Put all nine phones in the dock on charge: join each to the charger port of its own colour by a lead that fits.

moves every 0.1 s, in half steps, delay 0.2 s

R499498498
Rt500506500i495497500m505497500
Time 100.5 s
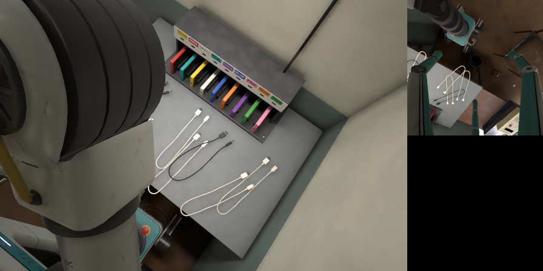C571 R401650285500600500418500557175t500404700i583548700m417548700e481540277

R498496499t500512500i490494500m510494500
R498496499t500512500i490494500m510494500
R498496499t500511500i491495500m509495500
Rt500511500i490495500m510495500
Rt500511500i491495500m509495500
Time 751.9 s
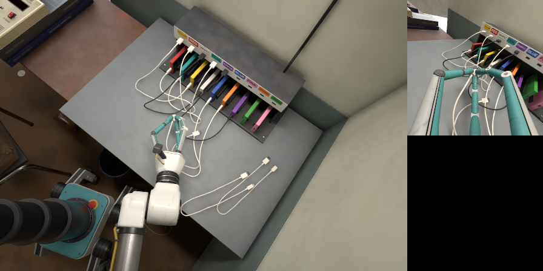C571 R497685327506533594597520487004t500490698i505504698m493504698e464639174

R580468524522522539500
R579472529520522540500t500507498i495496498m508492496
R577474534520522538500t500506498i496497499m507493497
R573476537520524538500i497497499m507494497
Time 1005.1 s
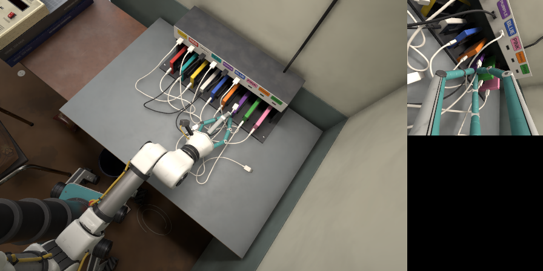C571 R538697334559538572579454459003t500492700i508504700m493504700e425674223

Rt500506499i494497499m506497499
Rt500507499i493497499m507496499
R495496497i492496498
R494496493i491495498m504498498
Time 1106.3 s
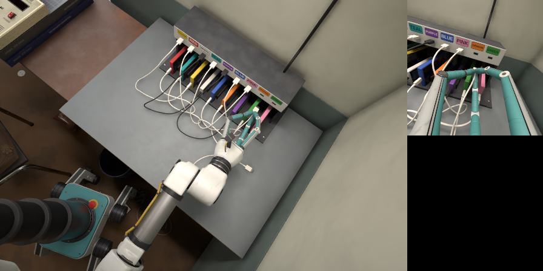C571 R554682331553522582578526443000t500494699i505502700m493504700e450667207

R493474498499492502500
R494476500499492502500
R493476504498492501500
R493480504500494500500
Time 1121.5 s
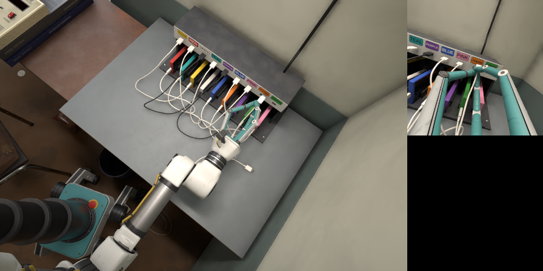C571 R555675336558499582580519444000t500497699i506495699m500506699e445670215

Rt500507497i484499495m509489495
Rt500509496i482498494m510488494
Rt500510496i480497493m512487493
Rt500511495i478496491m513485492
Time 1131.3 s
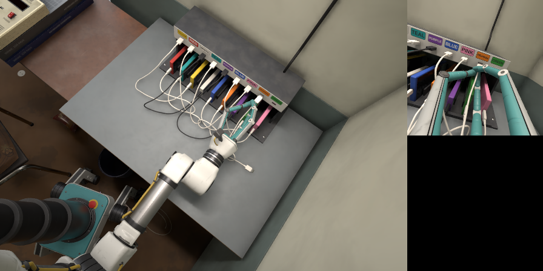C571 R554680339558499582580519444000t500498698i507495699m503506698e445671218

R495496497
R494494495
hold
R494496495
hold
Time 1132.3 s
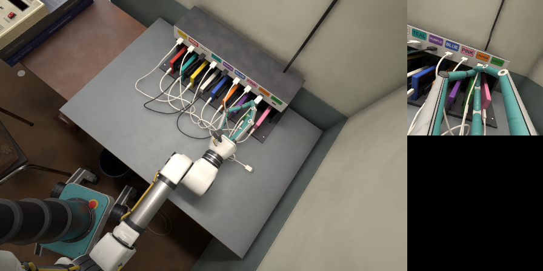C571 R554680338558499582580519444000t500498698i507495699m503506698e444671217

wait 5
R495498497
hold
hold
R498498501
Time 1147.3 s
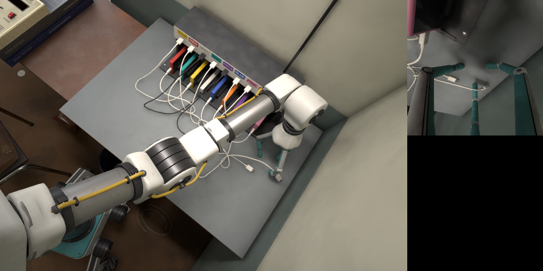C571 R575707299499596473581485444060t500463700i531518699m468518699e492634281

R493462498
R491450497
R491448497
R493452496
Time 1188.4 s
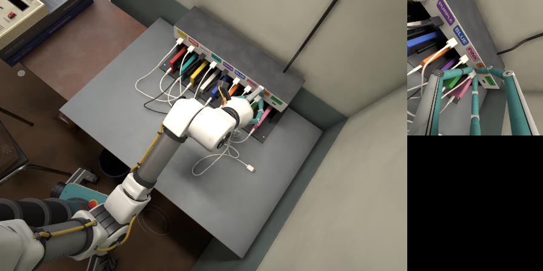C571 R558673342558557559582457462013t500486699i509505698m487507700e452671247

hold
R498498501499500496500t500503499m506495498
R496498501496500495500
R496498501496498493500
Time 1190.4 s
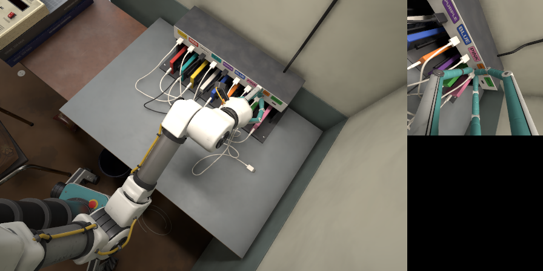C571 R558673342558556559581451468008t500486699i503502695m489508699e453671245

R501496496502492501500t500503499i505503503m502494499
R499496496502494501500i505503502
R499496496
hold
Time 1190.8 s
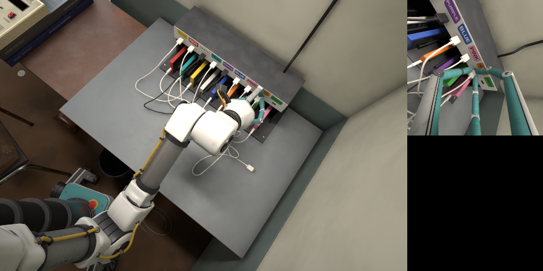C571 R558673341555556562582452470012t500485699i508505698m488507699e455671242

R498496499500498500500
hold
hold
hold
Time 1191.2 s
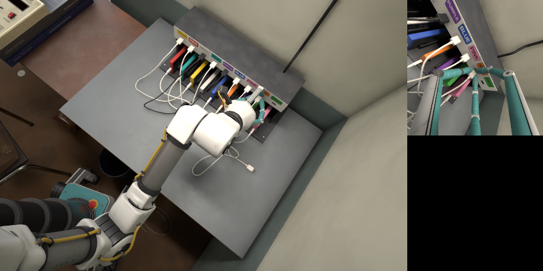C571 R558673341554556563583452471013t500485699i509505698m488507699e455670242

hold
R498496499501500502500
R499496498
R499494498
R499494498502500501500
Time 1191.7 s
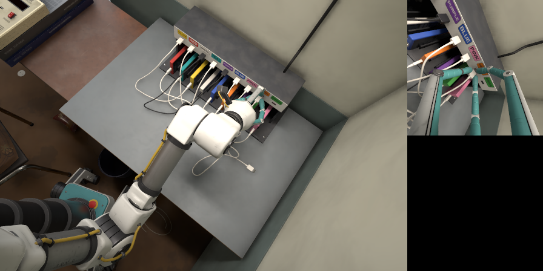C571 R558673341554556563583453471013t500485699i509505698m488507699e456670241

hold
R498496499
R498498499500500500500
hold
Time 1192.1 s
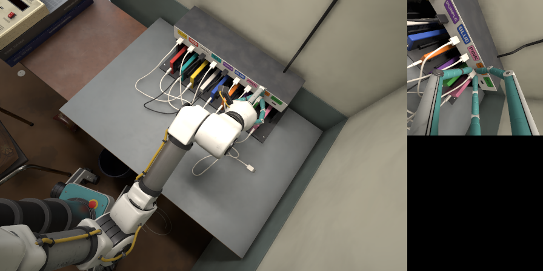C571 R558672341553556564584454471013t500485699i509505698m488507699e456670241

hold
hold
hold
hold
hold
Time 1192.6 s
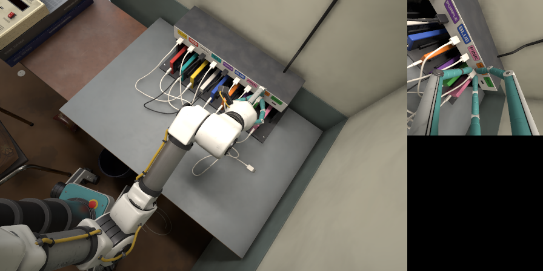C571 R558673341553556563584454471013t500485699i509505698m488507699e456670241

R498496501
hold
hold
hold
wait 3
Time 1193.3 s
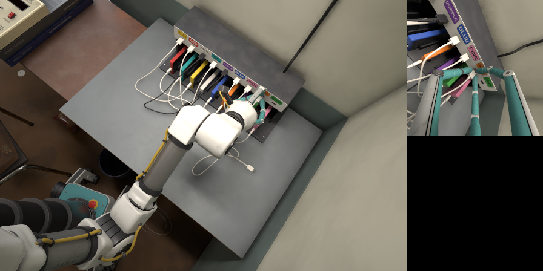C571 R558672341553556563584454471013t500485699i509505698m488507699e456670242

hold
R497498497
hold
R496498495502500499500
R494498493508500500500
R493498492515500500500
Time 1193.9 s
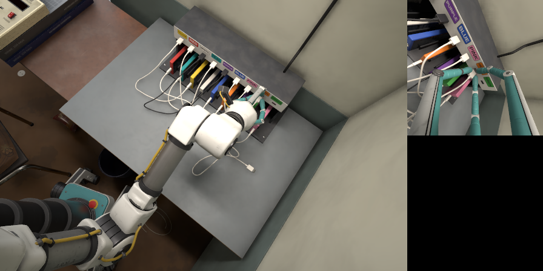C571 R558673341553556563584454471013t500485699i509505698m488507700e456670241

R493500492521500500500
R493500492523500500500
R496500495518500499500
R499500496
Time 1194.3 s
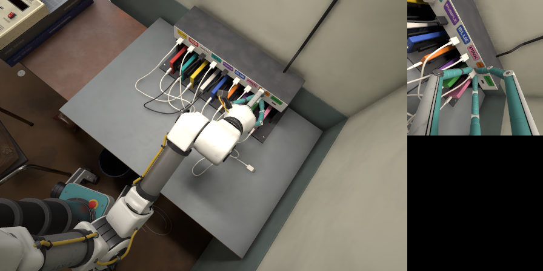C571 R557672341553551568584456468013t500485699i509505698m488507700e453671240

hold
R500500500
hold
hold
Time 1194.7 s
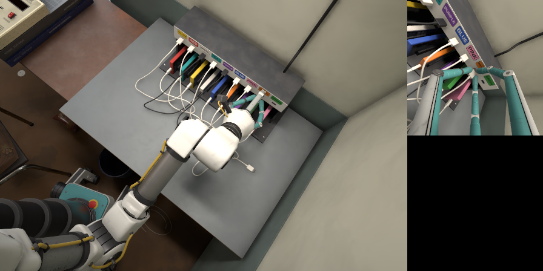C571 R558673340553546571583458465013t500485699i509505698m488507700e450672238

hold
hold
hold
hold
R498498499
hold
hold
R496498499
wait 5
R498498501
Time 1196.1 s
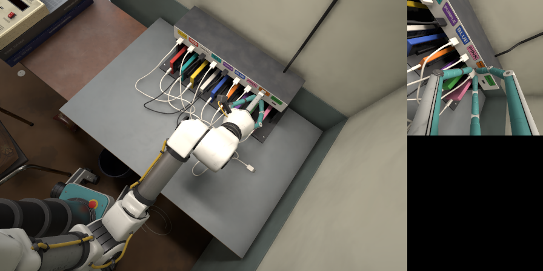C571 R558673341553546571583458465013t500485699i509505698m488507700e450672238

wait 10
R498496501
hold
R500496500
hold
hold
R498496501
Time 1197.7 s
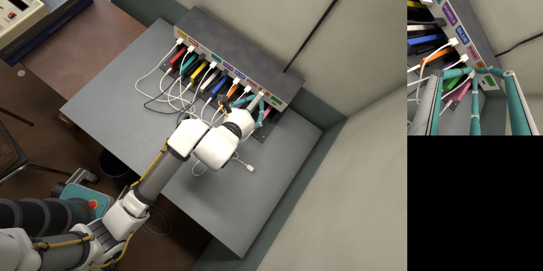C571 R558673341553546571583458465013t500485699i509505698m488507700e451672238

hold
hold
hold
hold
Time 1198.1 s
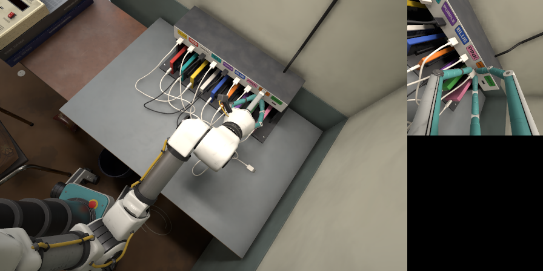C571 R558673341553546571583458465013t500485699i509505698m488507700e451672238

R498498499
hold
hold
hold
hold
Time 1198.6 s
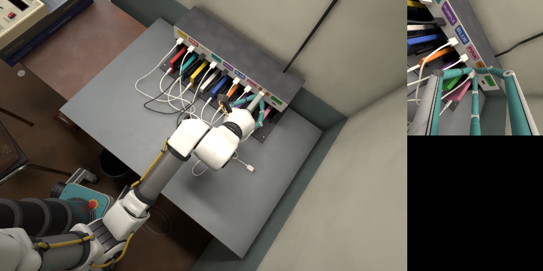C571 R558673341553546571583458465013t500485699i509505698m488507699e451672238

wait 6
R498496499
hold
hold
R499496498
hold
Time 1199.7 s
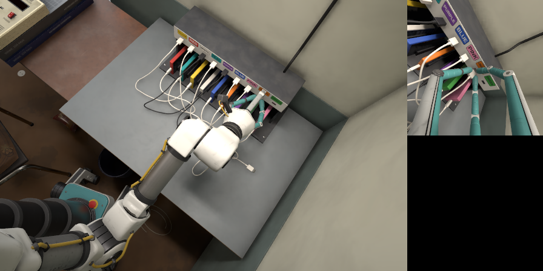C571 R558673341553546571583458465013t500485699i509505698m488507700e451672238

hold
hold
hold
hold
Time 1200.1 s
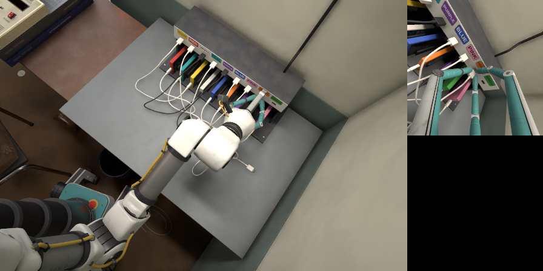C571 R558673341553546571583458465013t500485699i509505698m488507700e451672238

hold
R497496503496504501500
R495494506492508502500
R494492508487510504500
R495490510485512506500
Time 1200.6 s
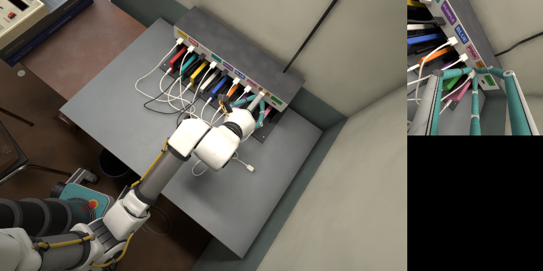C571 R558673341554548569583457464013t500485699i509505698m488507700e451672240

R496492507492514507500
R495494504502516506500t500505498i498499499m506494497
Rt500506498i497498499m507493497
R496498501504508501500t500507498i496498499m508492497
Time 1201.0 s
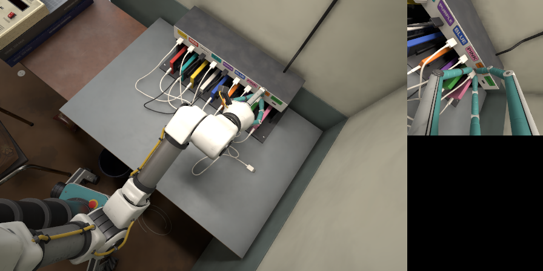C571 R558673342557553563582458462013t500485699i509505698m487507699e451672245

Rt500506499i499499500m507493498
Rt500504499i503501501m504495498
hold
Ri501501501m506494498
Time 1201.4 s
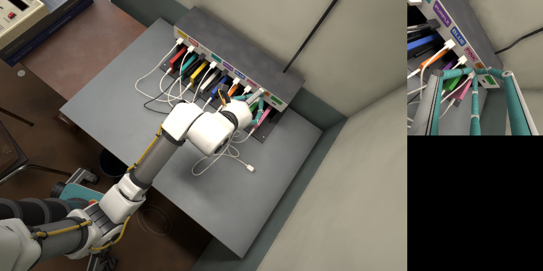C571 R558673342559552561581460457011t500486699i507504697m488507700e448672248

Rt500505498i499499499m507494497
Rt500506498i497499499m508493497
Rt500507498i496498498m510492496
R498500499508502498500m510491496
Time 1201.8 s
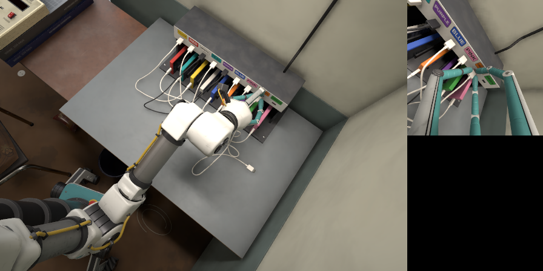C571 R558673342559552561581460457012t500486699i507504697m488507699e448672248

R497502497515504495500
R496506495520500490500m509491496
R496506495521494486500
R498506494512488484500t500506498i501500500m506492497e500502444
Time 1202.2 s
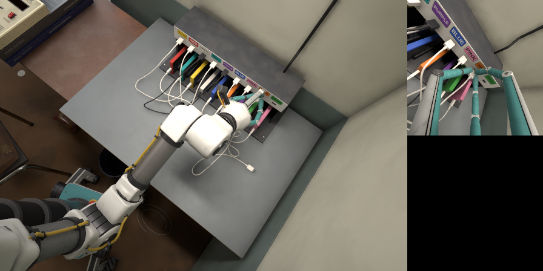C571 R558673342560549563580461454009t500486699i504503696m489507699e446673248

R500504494503486482500t500507498i500500501m507491497
Rt500505499i503502501m504493498
R499498498500494492500t500503500i504503502m502494499
Rt500504499
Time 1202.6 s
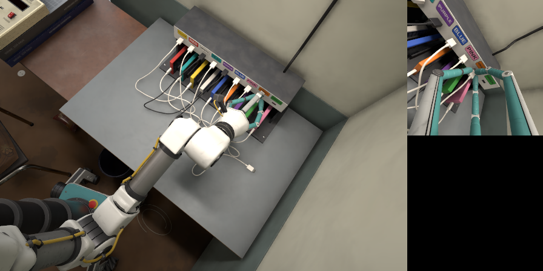C571 R558674341560539569579456457009t500486699i505503697m489507699e444673239

hold
R498498501m504495498
Rt500505498i499499499m506494497
Rt500506498i498498499m507494497
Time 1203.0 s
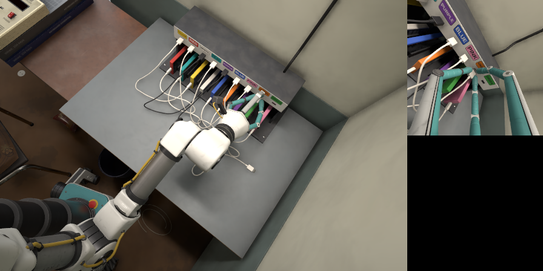C571 R558674341560538570578455458013t500485699i508505698m487507700e444673238

Rt500507498i497498499m508493497
R498496501500498500500t500504499i501501500m504495498
R500494500494494500500
R502492499489490499500t500505499i501500500m505494498
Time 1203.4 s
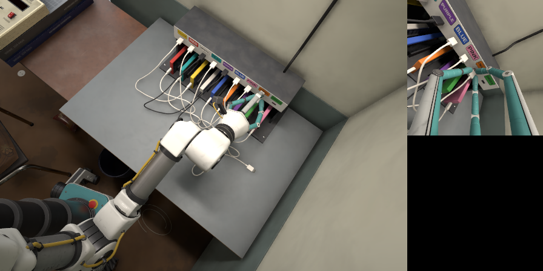C571 R558674341560538570578455458011t500486699i506504697m488507699e444673238

R502490499485490505500i498499500m507493498
R502490499484494511500t500506498i497498499m508492497
R501488504486502515500t500507498i497498499m509492496
R497488505488510516500t500508498i497498499
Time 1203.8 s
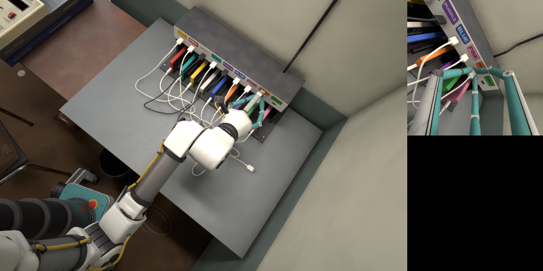C571 R558673341557543570581453464011t500485699i507504697m488507699e449672236

R497490505
R497492503496506507500m508491497
hold
hold
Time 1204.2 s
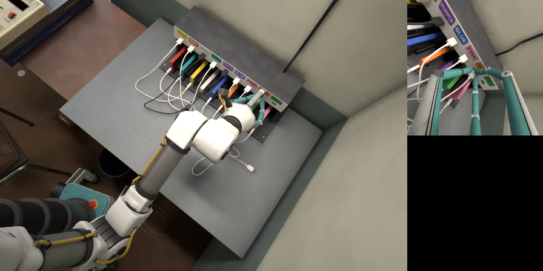C571 R558673341555551566583457464008t500486699i504502696m489507699e453671240

hold
hold
Rt500509497i498499499m511489495
Rt500510497i497498499m511488495
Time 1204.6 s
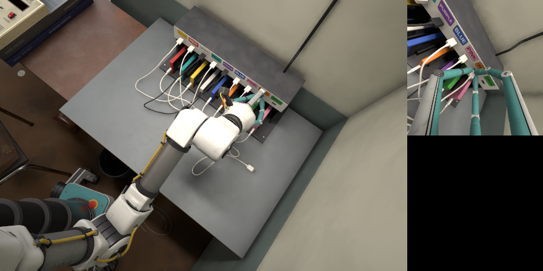C571 R558673341555553565583458463008t500486699i503502696m489507699e453671241

R498498501
R499498502i498499499
R501498502500496500500t500509497i500500499
Rt500508497i501501500m510489495
